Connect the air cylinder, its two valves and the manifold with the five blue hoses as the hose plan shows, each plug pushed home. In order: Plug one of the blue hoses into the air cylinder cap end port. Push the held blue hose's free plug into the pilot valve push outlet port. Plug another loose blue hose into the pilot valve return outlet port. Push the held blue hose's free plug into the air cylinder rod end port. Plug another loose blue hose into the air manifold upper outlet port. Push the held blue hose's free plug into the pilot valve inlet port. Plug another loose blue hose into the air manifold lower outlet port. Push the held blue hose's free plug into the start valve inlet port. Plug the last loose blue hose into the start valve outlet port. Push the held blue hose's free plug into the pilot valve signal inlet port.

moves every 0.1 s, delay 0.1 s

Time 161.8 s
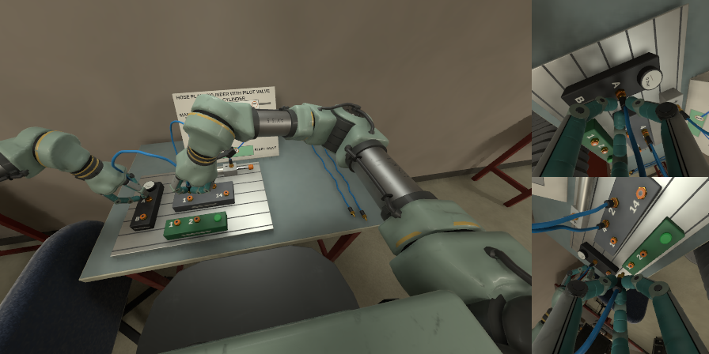C549 R450595318452587512521524405008t500486646i509505646m490506646e544558330 L397619329519596520464488592015t500518646i512493646m487492646e363551253 E490548

R492504503498508497500 L472457466503502497500t500511501
R487508507496513496500 L469463465507504493500i508495501
R482511510495516494500 L468469465511506489500i504498500
R480513511494519494500t499513493i492493494m512488491 L467475467513508486500
R479513511494520494500 L467476468514509485500
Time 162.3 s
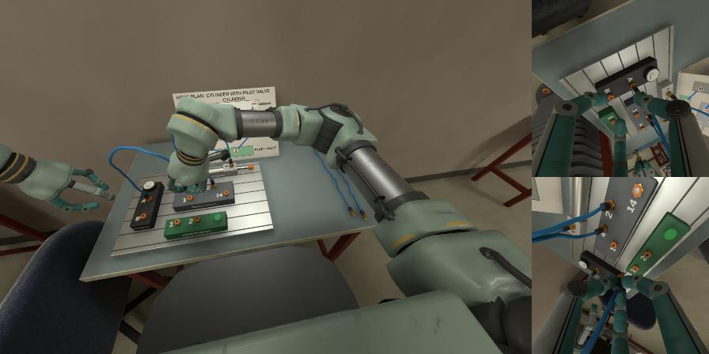C549 R445598321459590514507519402008t500486646i509505646m490506646e538558329 L384603316529592527467483593043t500530647i525485647m474485646e357549232 E490548

R479513511494520494500 L468478469515509485500
R480514512494519494500 L469478469515508486500
R481517514494517494500 L469478470515508486500
R484521516495514495500 L470478470514508486500
R489524516497509497500 L474481474513507488500
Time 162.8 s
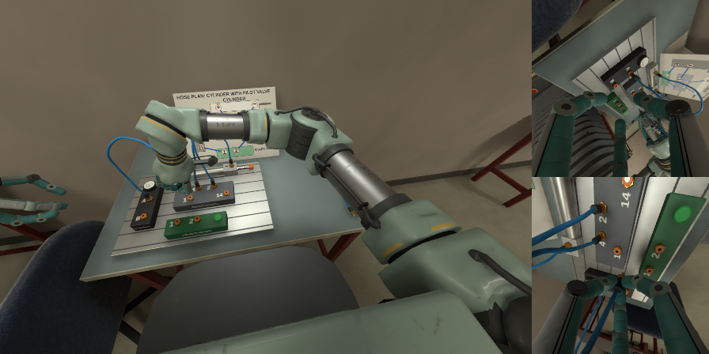C549 R436605327472595515481510402008t500486646i509505646m490506646e524558326 L371594303551576541473469591044t500530647i526485647m474485646e357554212 E490548

R494524516499505499500 L480485479510506490500
R498521514t499514493 L488490487506504494500
R499516510t499515492i491492494m513487490 L496494494503502497500
R500510506t499515492i490492494 L500497498
Rt499515492
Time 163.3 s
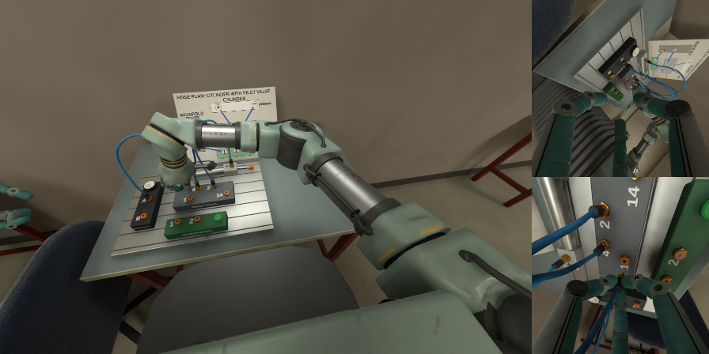C549 R434615333475596515475508404008t500486646i509505646m490506646e519564324 L364589297562564545475461589044t500530647i526485647m474485646e358555206 E490548

Rt499515492i489491493m514487490
Rt499516492
Rt499516491m514486489
Rt499516491
Rt499515492
hold
R502497498
hold
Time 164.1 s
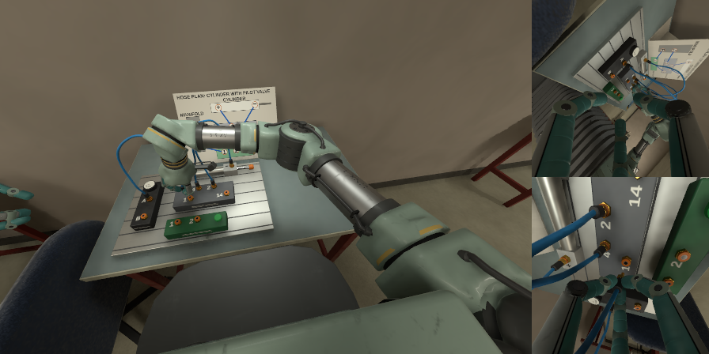C549 R433616334474596515475508404008t500486646i509505646m490505646e519565323 L364589297562564545475461589044t500530647i526485647m474485646e358555206 E490548

hold
R501498499
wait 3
R501499499
R503501500500500499500
R504503500
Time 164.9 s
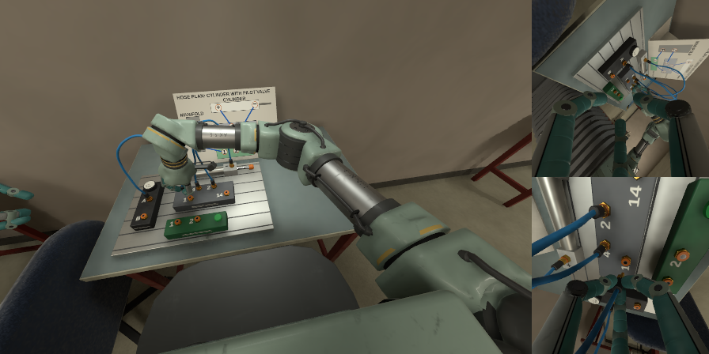C549 R434616333475596515475508404008t500486646i509505646m490505646e519564324 L364589297562564545475461589044t500530647i526485647m474485646e358555206 E490548

R505504500500500498500
R505504500500500498500
R505504500500501497500t499516491m515487489
R505504500
R504504499500500498500t499516491i488490492m516486488
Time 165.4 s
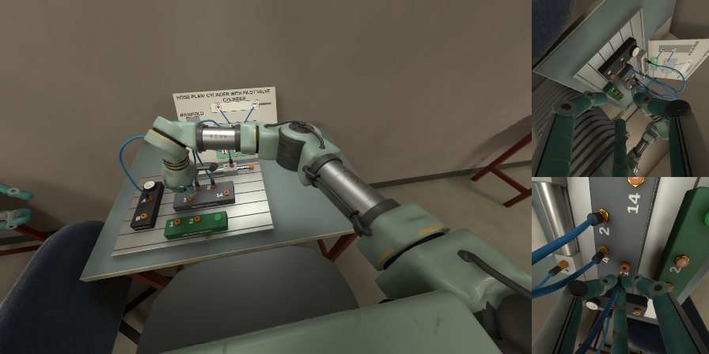C549 R435618334478596515475509404008t500486646i509505646m490505646e519565323 L364589297562564545475461589044t500530647i526485647m474485646e358555206 E490548

R503505499500500498500t500515492i483491488m518490488
R501505499
R500505499
R499504500t500512494i487492492m515491491
R498504499t500511495i488493493m513492492
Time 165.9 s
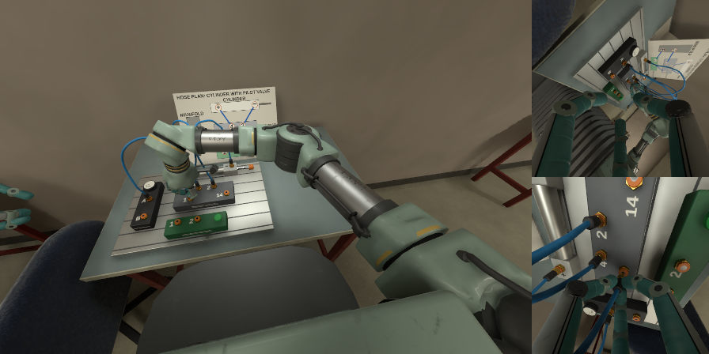C549 R435621334480597515475510404008t500487646i509505645m490506646e518565323 L364589297562564545475461589044t500530647i526485647m474485646e358555206 E490548

R499505499
R500505499
R501506499
R501507499t500513493i486492491m515490490
R500508499t500514492i484490489m517489488
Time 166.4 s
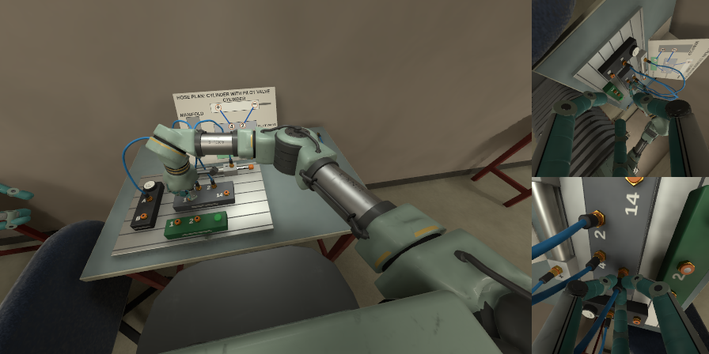C549 R435623334480597515475510404008t500486646i509505646m490506646e517567323 L364589297562564545475461589044t500530647i526485647m474485646e357555206 E490548

R501509499t500516492i482489488m519488487
R501510499
R501511500
R501512500i483490488
R501511500
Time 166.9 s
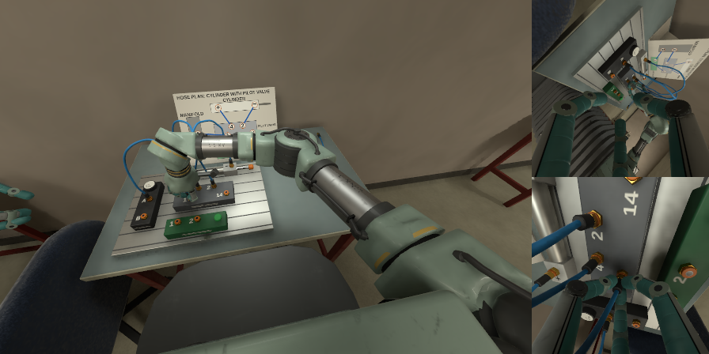C549 R435624334480597515475510404007t500487646i508505645m490506646e517568323 L364589297562564545475461589044t500530647i526485647m474485646e357555207 E490548

hold
R500499500
hold
hold
hold
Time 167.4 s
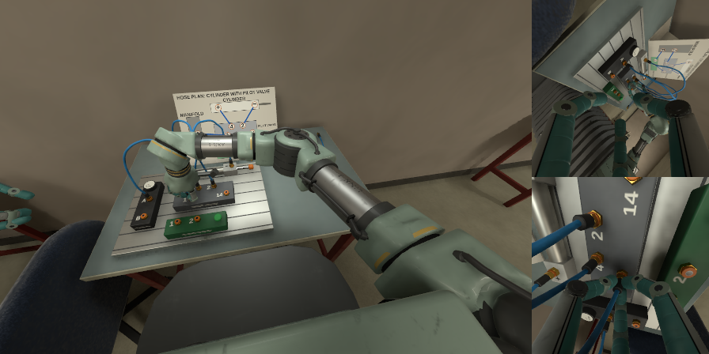C549 R435624334480597515475510404007t500487646i509506645m491506646e517568322 L364589297562564545475461589044t500530647i526485647m474485646e357555207 E490548

hold
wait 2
R500498500
R500496500
hold
hold
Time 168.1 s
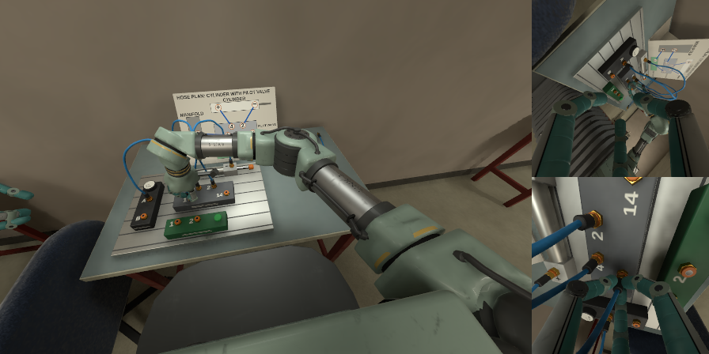C549 R435624334480597515475509404007t500487646i509506645m491507646e517568322 L364589297562564545475461589044t500530647i526485647m474485646e357555206 E490548

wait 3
R500498499t500513493i485491490m516490489
Rt500507496i493495495m508494494
R503493497t500491500i509505501m492504500
R507485493t500483501i517509502m484508501
R515472485t500482500i519511501m482509501
R523462478t500486500i512506501m488506501
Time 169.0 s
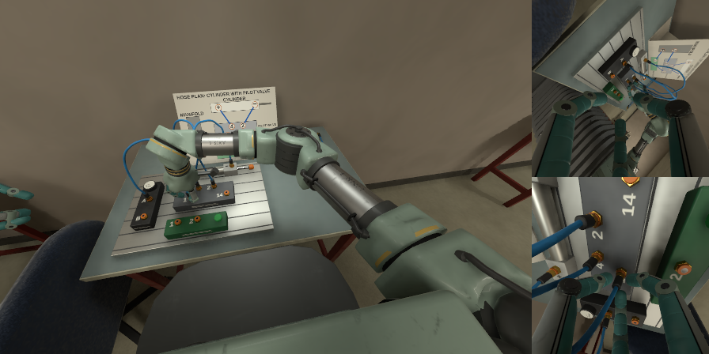C549 R436622333480597515475510404030t500475647i519511646m481511646e518567323 L364589297562564545475461589044t500530647i526485647m474485646e358555206 E490548

R531455471501497502500t500496500i504502500m496502500
R534454468502493503500t500502500 L504498499
R535460469504488506500 L514500499500499501500
R532468472506484508500 L527501499499498502500
R531474475507482509500 L543503499498496503500
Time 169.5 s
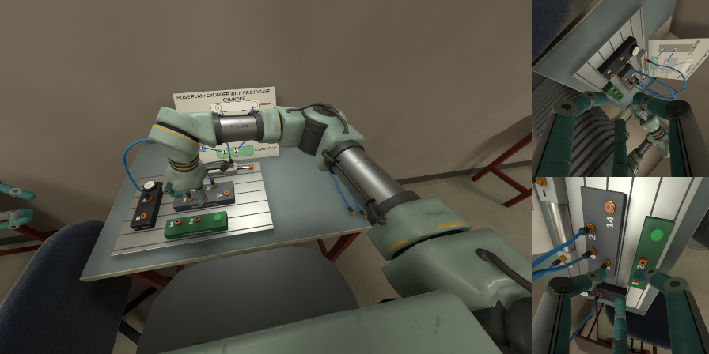C549 R448604321474595516483512402045t500469646i526515646m473515646e530557328 L366589297561564545475461589044t500530647i526485647m474485646e358555205 E490548

R530476476508481509500 L556504499497496504500
R535476478507480508500 L564505500497495504500
R541477480506481506500 L567504501496496505500
R552483489502486499500 L567503503495496505500
R560489499498492492500 L567501505495497506500
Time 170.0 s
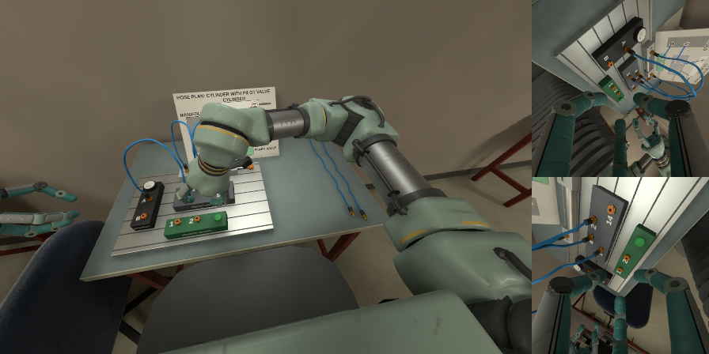C549 R462594312458589517509522403045t500470646i526515646m474515646e548554331 L390592298554570546472464589044t500530647i526485647m474485646e358556200 E490548

R564495509495497487500 L567500507494498507500
R564498516495500487500 L567499509493499508500
R562501526497502492500 L567498511493500509500
R558503534500505498500 L566498511493500509500e501481571
R555505541502507504500 L566498511493500509500
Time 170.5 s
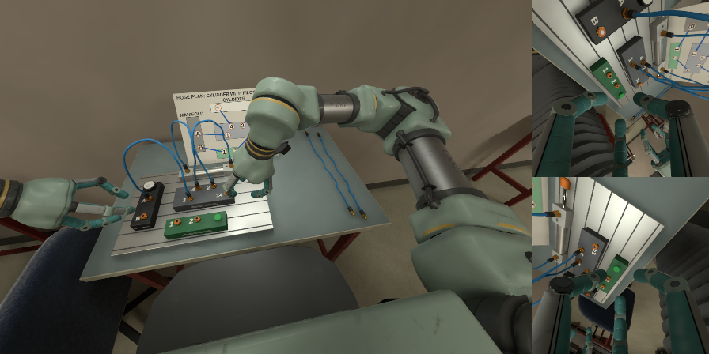C549 R489593318470595511514516402045t500470646i526515646m474515646e570549330 L418593302545580539474470592044t500530647i526485647m474485646e356553215 E490548

R552506545504508507500 L566497511492500509500
R551506547505508509500 L567498511492500509500
R549506547506508510500 L567498511492500509500
R549506547506508510500 L567498511493499508500e544471590
R549507547506509510500 L566498511493499508500
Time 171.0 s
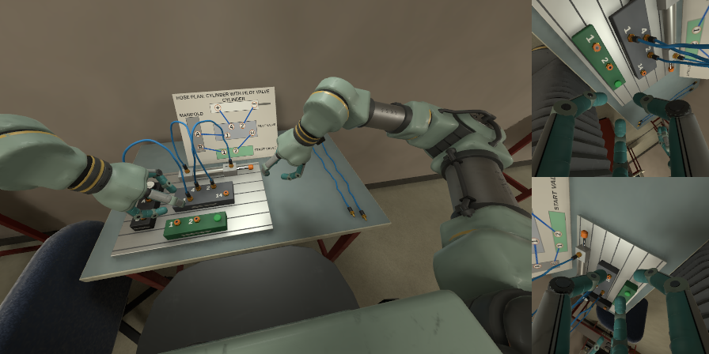C549 R509596338461590520501522403045t500470646i526515646m474515646e598556319 L445593307533590529478478595044t500530647i526485647m474485646e362543252 E490548

R550507547505509508500 L566498512494499508500
R549509545504508507500 L564497515495499507500
R548513540502508502500 L561495521499498502500
R545518535499507497500 L554493528503496497500
R542523529497506491500 L542491534508494492500
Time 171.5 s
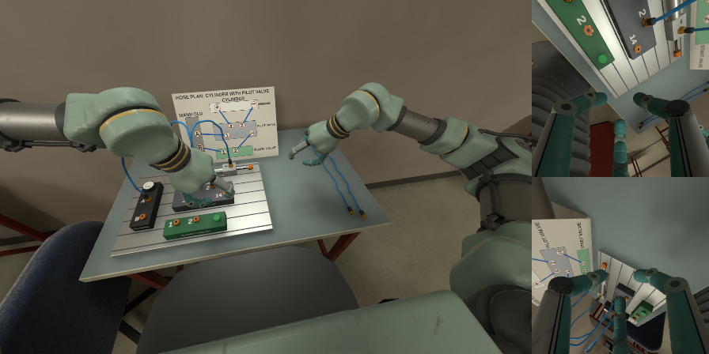C549 R530600358456585530487527405045t500470646i526515646m474515646e615563306 L472592314524594523478482596044t500530647i526485647m474485646e386532285 E490548

R540526525495506488500 L530490536512492488500
R539528523494506486500 L521489537514492485500
R540528522493506485500 L518489536515492485500e501516505
R540529521492505484500 L515491531513493487500
R540529522492505484500 L512492524511494490500
